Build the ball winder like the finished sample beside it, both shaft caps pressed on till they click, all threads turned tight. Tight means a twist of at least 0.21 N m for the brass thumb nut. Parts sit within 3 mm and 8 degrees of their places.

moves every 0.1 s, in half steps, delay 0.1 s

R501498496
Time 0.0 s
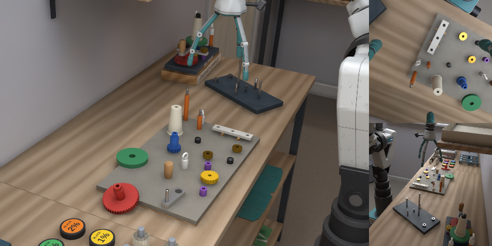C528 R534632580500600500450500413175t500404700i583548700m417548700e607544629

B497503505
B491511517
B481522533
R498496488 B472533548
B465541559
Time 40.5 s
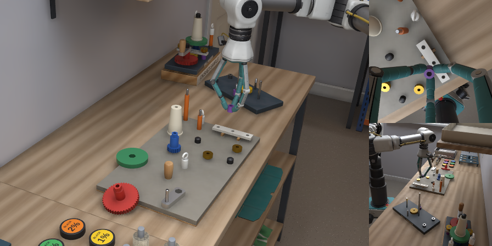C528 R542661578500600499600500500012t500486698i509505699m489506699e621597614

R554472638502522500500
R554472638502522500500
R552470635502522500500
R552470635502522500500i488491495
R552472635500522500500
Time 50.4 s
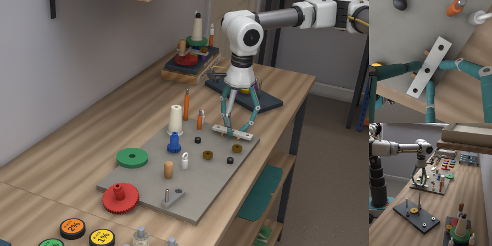C528 R545680575499600500545500589035t500476699i520512700m479512699e624599614

Rt500513496i483490495m516490495
Rt500512496i490492496m510492496
Rt500514497i494491498m505491498
R503490505500496500500t500512497i496490498
R507476519500488500500i497489498m504490498
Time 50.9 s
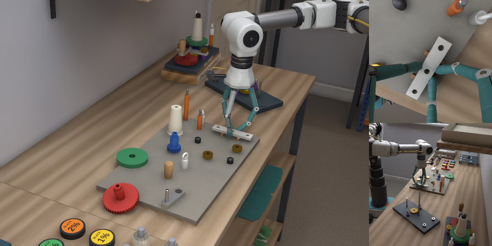C528 R545681575500600500545500589021t500478698i510510697m489510697e624599614

R512460544500478500500
R519446576500466500500m503489498
R525440603500458500500
R528440620500452500500i498489498m502489498
R531444628500450500500
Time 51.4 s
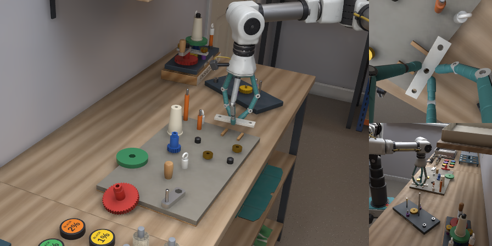C528 R546675583500600500533500594021t500477699i511509697m489509698e631596614

R531446632502450500500
R532448634502448500500
R532450634502448500500i499489498m501490498
R532454634502448500500
R532460636502448500500
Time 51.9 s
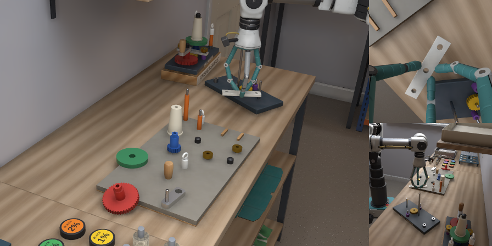C528 R553664612500600500495500600021t500476699i511508698m488508698e642592614

R532472636502448500500
R532486638502448500500
R531508630502448500500
R527536613502452498500
R522554584502458498500
